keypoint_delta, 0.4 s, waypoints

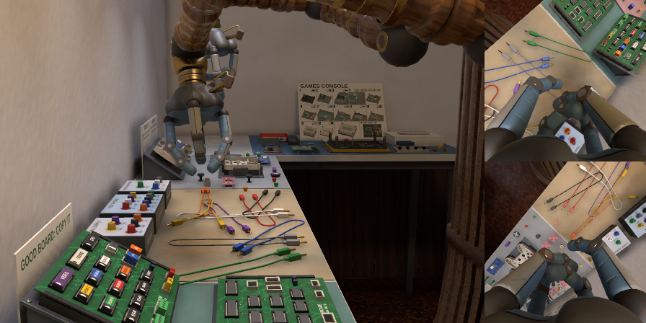R -61 96 1592, 16 98 -12, -99 15 -4, 0, tips 0 20 149, 20 0 179, 0 -23 110, -19 0 179. L -83 214 1120, 13 86 -50, -1 -50 -86, 0, tips 0 -19 151, 20 0 179, 0 23 112, -20 0 179. Base. Camera 383, 0 18 98, 100 0 0

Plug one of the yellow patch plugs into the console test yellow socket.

R515452550487503507489499496t500506494i501500500m500498504r499500500 L512538565447492488456494485t500493490i501500500m500503502r499500499 B500500500
